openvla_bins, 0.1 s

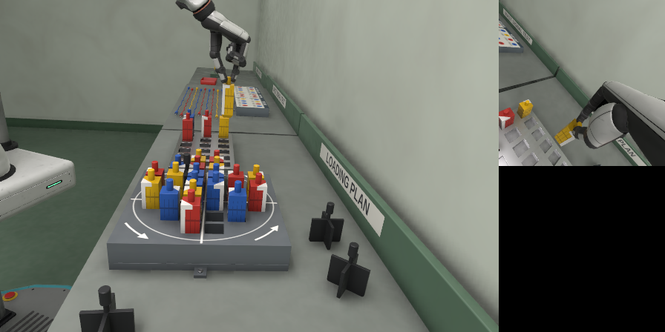R -62 -281 1091, -2 91 42, 91 -16 38, 1, tips 21 50 177, 23 79 179, 9 65 89, -15 61 80, -31 59 72. Camera 443, 7 -92 -37

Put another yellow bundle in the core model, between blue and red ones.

131 132 109 128 128 128 0 128 128 128 128 128 128 128 128 128 128 128 128 128 128 128
